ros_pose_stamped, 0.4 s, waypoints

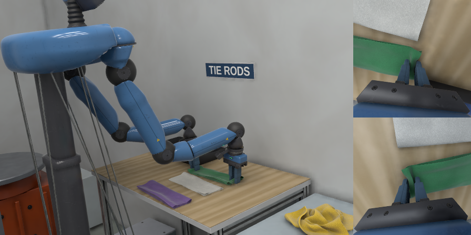R 499 -347 874, 0 10 -99, -4 99 10, 19. L 489 -92 874, 1 -11 -99, -4 99 -11, 18. Base. Camera -689 -1557 1544, 59 78 -22, 78 -61 -9
right_pose: {position: {x: 0.4993, y: -0.3474, z: 0.8739}, orientation: {x: 0.018, y: -0.999, z: -0.051, w: 0.001}}
right_gripper: {position: 0.0185}
left_pose: {position: {x: 0.4893, y: -0.0923, z: 0.8741}, orientation: {x: -0.019, y: 0.998, z: -0.054, w: 0.003}}
left_gripper: {position: 0.0177}
base: {forward: 0.0000, left: 0.0000, turn_left: 0.000}

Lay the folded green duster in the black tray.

right_pose: {position: {x: 0.4991, y: -0.3433, z: 0.8718}, orientation: {x: 0.018, y: -0.997, z: -0.072, w: 0.002}}
right_gripper: {position: 0.0113}
left_pose: {position: {x: 0.4896, y: -0.0968, z: 0.8719}, orientation: {x: -0.019, y: 0.997, z: -0.076, w: 0.001}}
left_gripper: {position: 0.0107}
base: {forward: 0.0000, left: 0.0001, turn_left: 0.000}
